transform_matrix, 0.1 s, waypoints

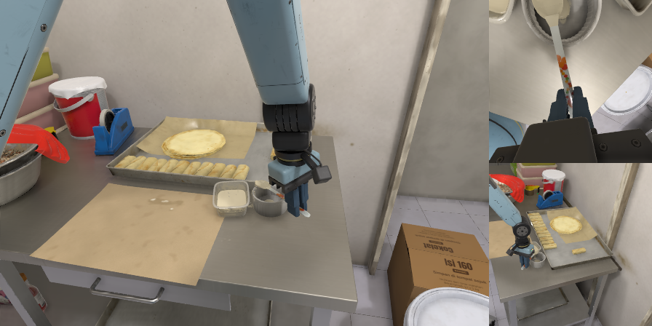R 296 -557 75, -4 -11 -99, 1 -99 11, 11. Camera -57 -202 471, 73 -47 -50, -56 -83 -4
matrix: 0.999 0.012 -0.042 0.296 0.007 -0.994 -0.108 -0.557 -0.043 0.107 -0.993 0.075; gripper: 0.011

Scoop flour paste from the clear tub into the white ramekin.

matrix: 0.996 0.017 -0.093 0.286 0.007 -0.994 -0.107 -0.566 -0.094 0.106 -0.990 0.080; gripper: 0.008
